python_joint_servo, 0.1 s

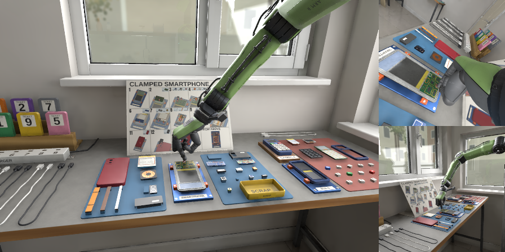R joints -53 77 79 12 77, 282 -568 37, 1 0 -100, 100 0 1, 0, tips 21 44 81, 18 46 123, 6 44 74, -10 40 66. Torso joints 749. Base. Camera 383 94 375, -16 -93 -32, -99 17 2
arm.servo_j([-0.921, 1.344, 1.371, 0.202, 1.343])
arm.gripper.move(0.000)
arm.move_thumb(0.021, 0.044, 0.081)
arm.move_index(0.018, 0.046, 0.123)
arm.move_middle(0.006, 0.044, 0.074)
arm.move_ring(-0.010, 0.040, 0.066)
torso.move(0.749)
base.move(0.000, 0.000, 0.000)

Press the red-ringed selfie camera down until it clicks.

arm.servo_j([-0.923, 1.341, 1.371, 0.202, 1.341])
arm.move_index(0.017, 0.049, 0.124)
torso.move(0.761)
